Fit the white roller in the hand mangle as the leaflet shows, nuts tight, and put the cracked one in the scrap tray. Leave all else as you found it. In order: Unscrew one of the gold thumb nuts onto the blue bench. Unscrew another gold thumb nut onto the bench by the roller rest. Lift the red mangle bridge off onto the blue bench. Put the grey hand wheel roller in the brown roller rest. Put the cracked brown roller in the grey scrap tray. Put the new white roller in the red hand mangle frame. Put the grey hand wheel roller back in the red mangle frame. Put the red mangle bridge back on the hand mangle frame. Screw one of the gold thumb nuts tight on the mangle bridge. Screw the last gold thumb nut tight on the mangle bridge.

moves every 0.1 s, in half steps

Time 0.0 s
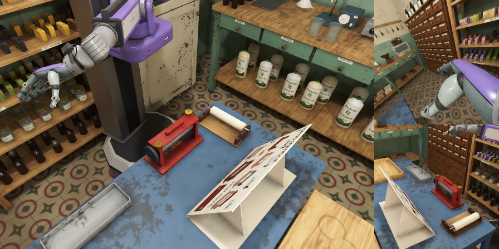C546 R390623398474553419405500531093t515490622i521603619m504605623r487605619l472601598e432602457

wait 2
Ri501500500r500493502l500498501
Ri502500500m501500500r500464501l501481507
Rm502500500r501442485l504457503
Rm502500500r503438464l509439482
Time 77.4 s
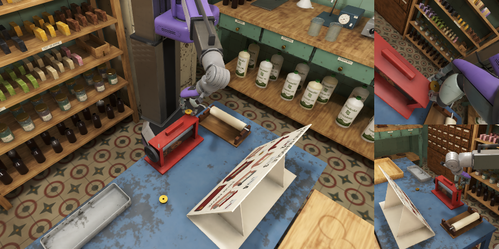C546 R503675444503600499417503555022t516528622i524565623m506566622r492530575l483531567e523622456

R499498503499412498500t501520493i498487497m499490497r500499496l501499496
R499498503499394498500t502523492i498486497m499489496r500499496l501499496
R501498502498388501500t502526490i498484496m499488495r500499496l501499496
R501498502498386501500t502527489m500488495r500499496l501500497
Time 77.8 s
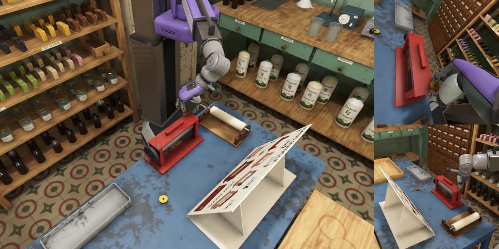C546 R503675444504600502402504481021t515528622i525564623m505565622r492529571l484530561e524621474

R501498502497388499500i497484496r500499496
R501500502497388499500r500499496l500501498
R501500502497388499500r500499496
R502498504497390499500
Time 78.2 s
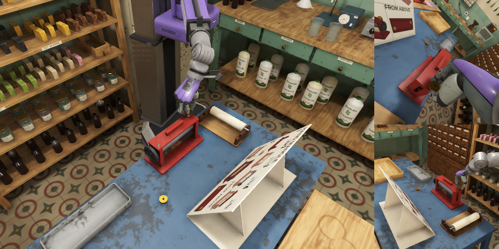C546 R503675444502600504447505415021t515529622i525564623m506565622r492528567l483530559e513621491

R500500504499394498500r500500496l500501498
R499500503499394498500
R499498503499394498500
R499500503498394496500
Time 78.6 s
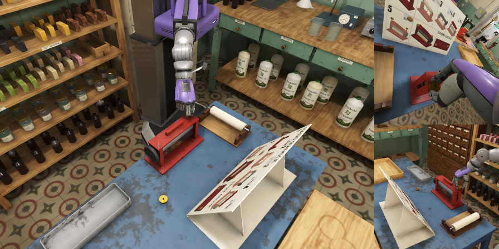C546 R503675444498600505522505403021t514529622i525564623m506565622r492528565l483531556e498621493

R499500503498390496500t505527489m500487495r500501498
R499500503499388498500
R499500503501388497500
R499500503501388497500
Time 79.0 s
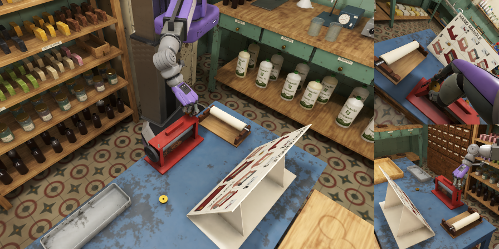C546 R503675444496600502586504450021t514529622i525564623m507565622r492529564l483531556e485621481

R499500503501388497500
R498500501502388499500
R498500501502388499500
R498500501502388499500
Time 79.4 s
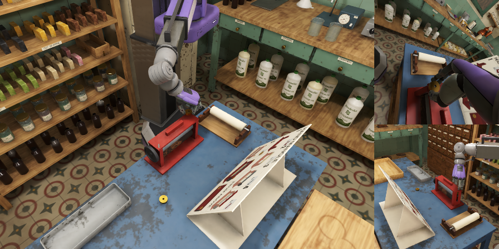C546 R503675444497600498596504529021t514529622i525563623m507565622r492529564l483531556e482621460

R498500501503388501500
R500500500503412501500
R500500500504456500500
R498500501502488499500
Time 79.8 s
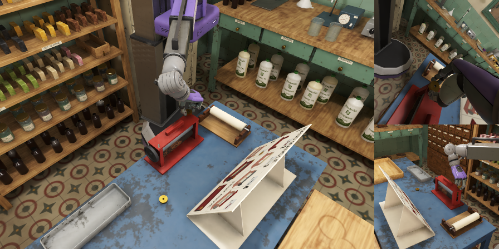C546 R503675444498600498570503571021t515528622i525563623m507565622r492529564l483531556e490622448

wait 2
Rt503514496i498492499m499493498
Rt501500500i500501500m500499500r500500501
Rt500499500m500501500r500499500
R500500500501502502500r500500499
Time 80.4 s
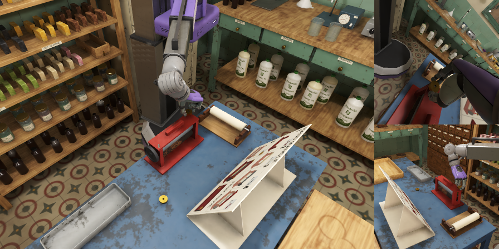C546 R503675444498600498570503571024t515527622i525565623m506567623r492529565l483531556e490622447

R500500500500508500500t500500499i500501500m500501500r500500499
R501498502500518500500t500499500
R501498502500554500500t500495500i500505500m500505500r500500501l500500501
R500498500500592500500t501492500i499510499m500509499r499501505l500500502
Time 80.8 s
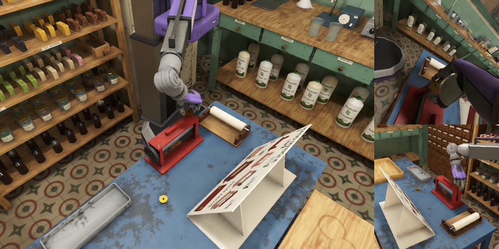C546 R503675444497600499587503549030t514524622i525568624m506570623r492529565l483531557e487622451

R500498500500612500500t501495500i499508499m500507500l500500508
R501498502500614500500t500499500i499504499m500502500l499501510
R501498502498614501500r500501508l500500506
R501498502498616501500i500499500r500501507l500500506
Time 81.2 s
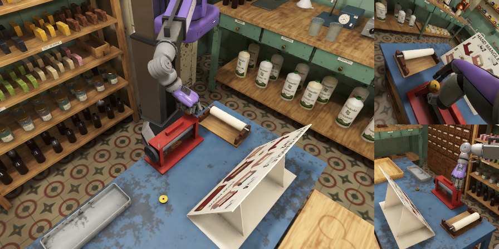C546 R503675444496600503595504468038t515521622i524574623m506574623r492530573l482531565e481621469

R501498502498616501500r500501506l500500505
R501498502498616501500l500501505
R499496503496614502500
R501496502496614502500
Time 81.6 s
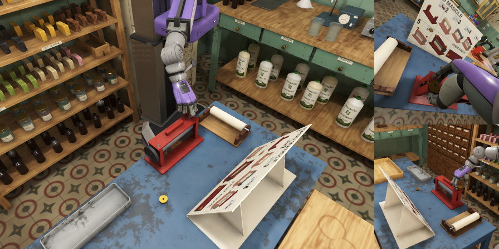C546 R503675444499600505538505408037t515521622i524574623m506574623r492531578l482532570e490621489

R501498502496610502500
R503498501497606504500
R503498501499604503500
R502498499499608503500
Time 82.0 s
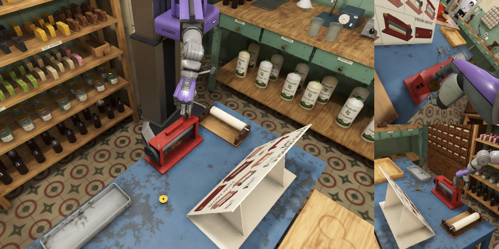C546 R503675444503600504461505408037t515521622i524574623m506574623r492531578l482532570e506621494

R499498498500610504500
R499498498500614504500
R500498500500616504500
R500498500502616504500
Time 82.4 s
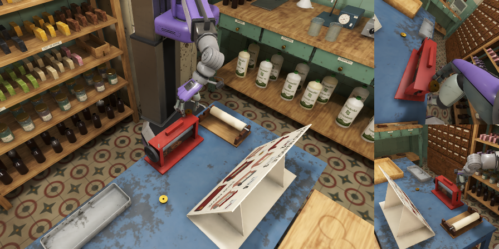C546 R503675444504600501406504467037t515521622i524574623m506574623r492531578l482532570e520621483

R500496500501616502500
R502496499503614501500
R502498499503614501500
R500498500503612501500
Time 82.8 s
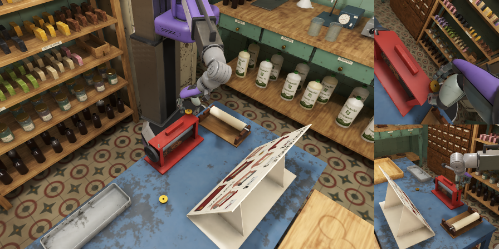C546 R503675444504600497413505549037t515521622i524574623m506574623r492531578l482532570e524621462

R501498502504580500500
R499498503504536500500
hold
R500498500
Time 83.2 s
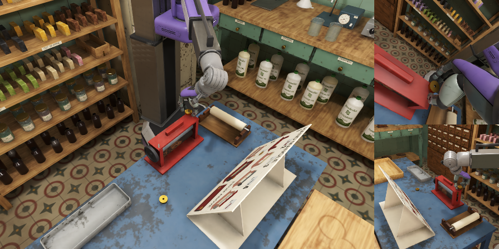C546 R503675444503600498428503570037t515521622i524574623m506574623r492531578l482532570e521622453

R500498500500500500500
hold
Rt500503500i500499500m500498500
Rt500505500i500496500m500495500
Rt500505500
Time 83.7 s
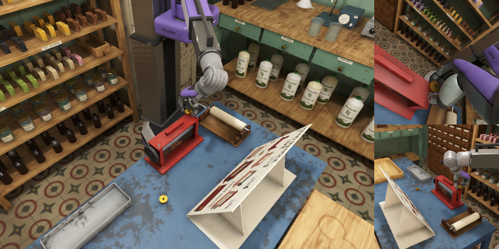C546 R503675444503600498428503570034t515524622i524572623m506572623r492531578l482532570e521621453

Rt500505500m500495500
Rt500504500i500497500m500495500
R500498500500498500500t500499500i500497500m500495500
Ri500497500m500495500
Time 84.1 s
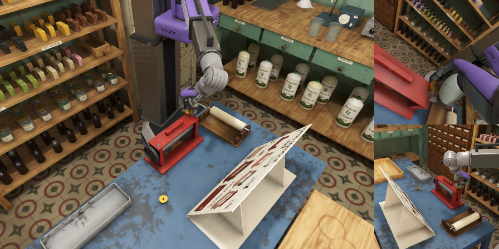C546 R503675444503600498428503569026t515526622i524568623m506567623r492531578l482532570e521621453

R501498502500494500500i500497501m500500499
R501500502500488500500i500497500m500501499
R500500500500476500500i500495500
R500498500500458500500t500503500i499497500m500499500
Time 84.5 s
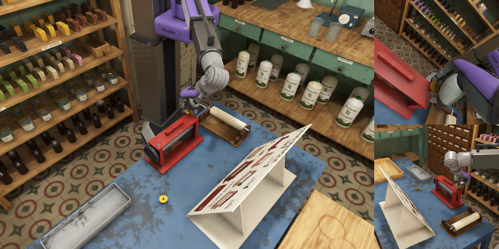C546 R503675444503600498422503562027t515525622i524566623m506567623r492531578l482532570e522621455

R500498500499428498500t501513496i499493498m500493498r500500497l501500499
R501500502497402499500t502522493i498488497m499489496r500499496l501499496
R501498502498390501500t503527489i498485496m499486495r500499496l502499496
R501498502498388501500r500499496l502499496
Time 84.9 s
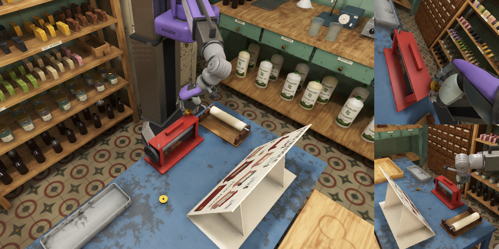C546 R503675444504600501400504502021t516528622i524564623m506565622r492530575l483531567e524621471

R501498502498388501500t501525490i497485496r500499496l502500496
R501498502497388499500r500499496l501499496
R501498502497388499500r500499496l501499496
R499498503497390499500r500499496l500499497
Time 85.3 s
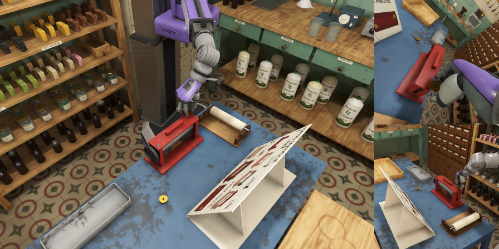C546 R503675444503600504430504428021t516529622i523565623m505565622r492529571l484530562e516621489

R499498503497390499500t500525490r500499496
R499498503499394498500i498484496r500499496l500501498
R499498503499394498500r500499496
R499498503499392498500
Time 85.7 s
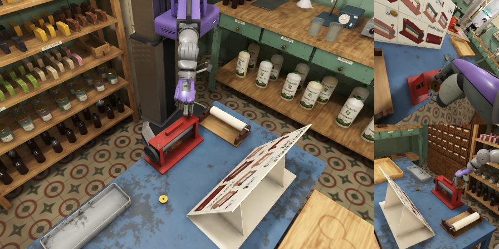C546 R503675444499600505502505400021t516529621i524565623m505565623r492528567l483530559e500620494

R499498503498390496500t499524490r500500497l500501498
R498500501498390496500
R498498501501390497500
R498498501501388497500
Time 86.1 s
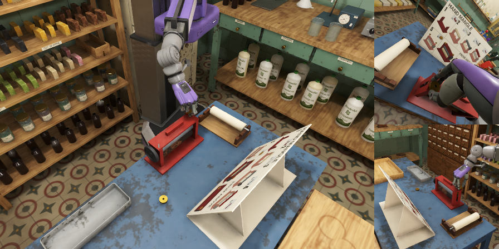C546 R503675444496600502574504433021t515529621i524564623m505565623r492528565l483531557e486621483

R498498501501386497500r499501498
R497498499501386497500
R499500498502388499500
R500500500502390499500
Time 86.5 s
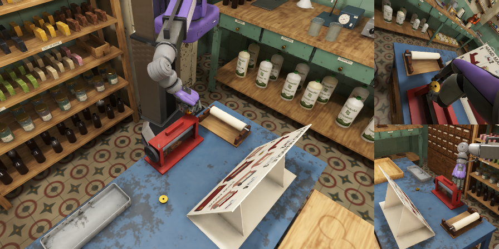C546 R503675444496600499600504509021t514529621i524564623m505565623r492529564l483531556e482621463

R499498498502388499500
R499498498503396501500
R500498500503434501500
R502498499503474501500
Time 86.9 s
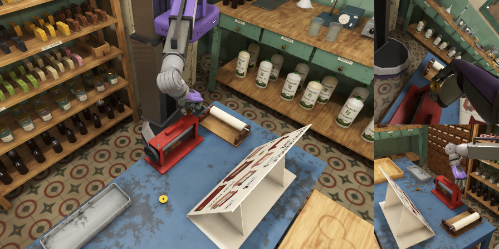C546 R503675444498600497571503570021t514529621i524564623m505565623r492529564l483531556e489621448

hold
hold
Rt500518494i498489497m500490496r500500499
Rt500506498i499496499m500496499
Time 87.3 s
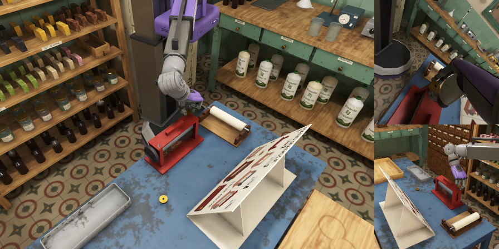C546 R503675444498600498570503572021t514528622i524564623m505565623r492529564l483531556e490622447

R500500500500502500500t500499500i500501500m500501500r499500500
Rr499500500
R500498500500506500500i500501500m500501500r500501500
R502498499500518500500t500499500m500501500r501500500
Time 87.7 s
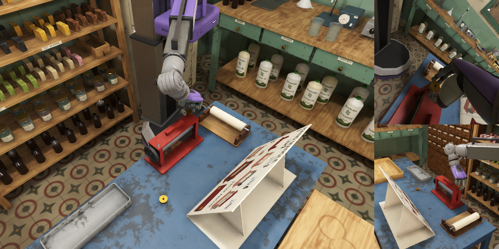C546 R503675444498600498572503569025t515526622i524567623m505567623r492529565l483531556e489622448

R502500499498556501500t500497500i500503500m500503500l500500501
R501500502498594501500t500493500i499508500m500507500r500500503l500499504
R499498503500612500500t500494500i499509499m501506500r499501507l500500504
R499496503499614498500t500497500i499505500r499501506l500500506
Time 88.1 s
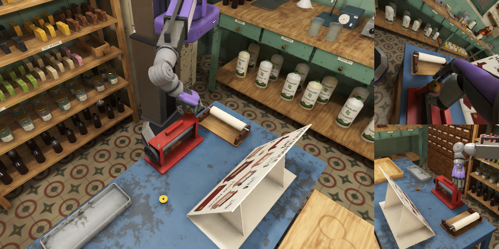C546 R503675444496600500600504509038t514521622i523575623m506573623r492529569l483531560e482621459

R501498502499614498500i500501500l500501509
R501498502500616500500t501501500i500498500r500502507l500501509
R501498502498616501500
R501498502496614502500r500501503l500501505
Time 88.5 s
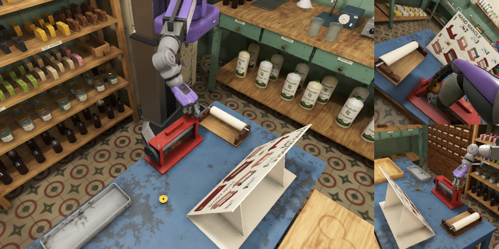C546 R503675444498600504573505432037t515521622i523573623m506574623r492531577l482532568e484621480

R499498503498616501500r500500501
R501498502498614501500
R501498502497612504500
R501496502497606504500
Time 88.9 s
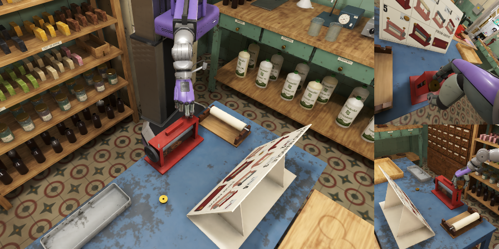C546 R503675444501600505499505400037t515521622i523573623m506574623r492531578l482532570e498621494

R502496499499606503500
R502498499499610503500
R500498500499610503500
R500498500500612504500
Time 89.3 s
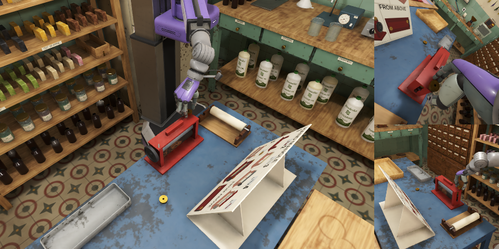C546 R503675444505600503428505431037t515521622i523573623m506574623r492531578l482532570e514620491

R500498500502616504500
R500498500502616504500
R500498500502614504500
R500498500503614501500
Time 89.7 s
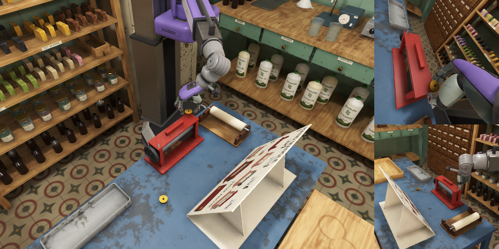C546 R503675444504600499400505509037t515521622i523573623m506574623r492531578l482532570e524621473

R500498500503616501500
R500498500503614501500
R500498500503580501500
R498498501504536500500
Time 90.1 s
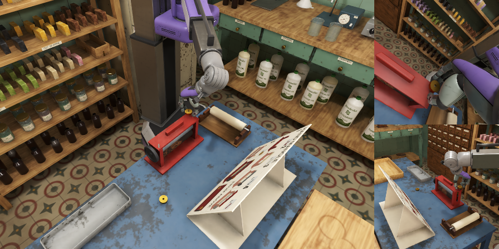C546 R503675444503600497428504569037t515521622i523573623m506574623r492531578l482532570e522621454

hold
hold
R501498502500500500500m500499500
Rt500503500i500497500m500495500
Rt500504500i500496500
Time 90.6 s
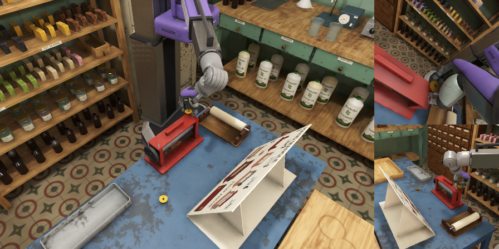C546 R503675444503600498428504570034t515523622i523572623m506571623r492531578l482532570e521621453

Rt500504500i500496500m500494500
R500498500500498500500t500504500i500496500m500494500
Rt500503500i500496500m500494500
R500498500500496500500t500503500i500496500m500497500
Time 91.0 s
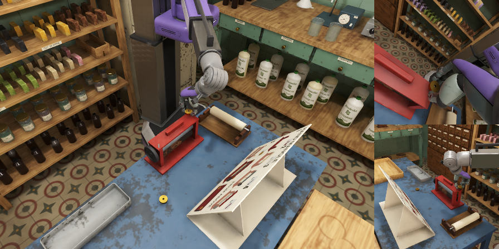C546 R503675444503600498428503569025t515526622i523567623m506566624r492531578l482532570e521621453

R501498502500490500500t500499500i500495500m500500499
R501500502500478500500t500503500i500499500m500496499
R500500500500464500500t500511497i499496499m500492497r500499497l501500498
R500498500498434501500t501517495i499492498m500489497r500499496l501499496
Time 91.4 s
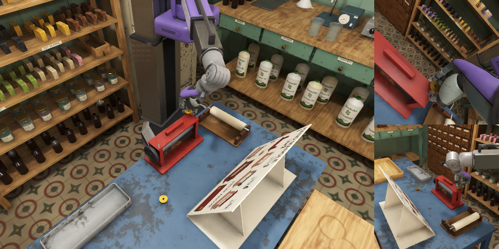C546 R503675444503600499414503552023t515528622i523566623m506565623r492531577l482532569e523621457

R500498500497406499500t501513496i499493498m500491497r500499496l502499496
R500498500500392500500t501513496i499493498r500499496l502499496
R500498500498388501500t501515495i499492498m499490496r500499496l502500496
R500498500497388499500t501517494m499489496r500499496l501499496
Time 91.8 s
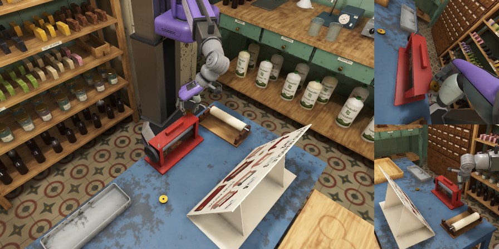C546 R503675444504600502403504475022t516528622i524565623m506565623r492530573l484531563e524621475

R501498502497390499500t501518494i499491498r500499496l501499496
R501498502497390499500m500489496r500499496l500500497
R501498502497390499500r500499496
R501498502497390499500r500499496l500500498
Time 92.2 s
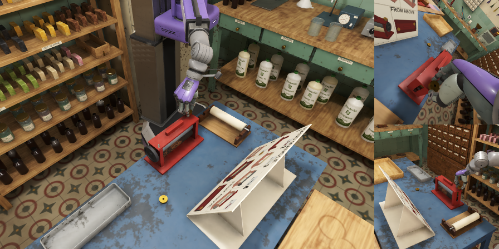C546 R503675444501600504452504412022t516529622i524566623m506565623r492528569l484530559e512620492

R501498502497394499500t500517494r500499496l500500498
R501498502498396496500
R501500502498394496500
R501500502499392498500r500501498l500501499
